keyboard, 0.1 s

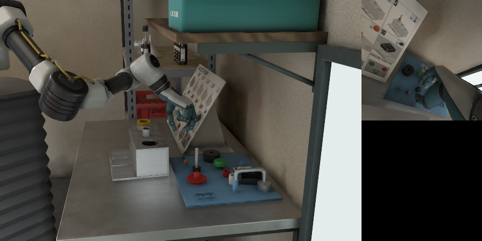R 0 377 1176, 0 100 0, 100 0 -1, 24, tips 15 29 124, 24 68 125, 7 68 125, -10 40 65, -21 39 59. Base. Camera 517, 0 29 96, 100 0 0

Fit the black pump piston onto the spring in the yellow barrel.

> d12 f4 s13 e1 z4 thumb 0 -1 0
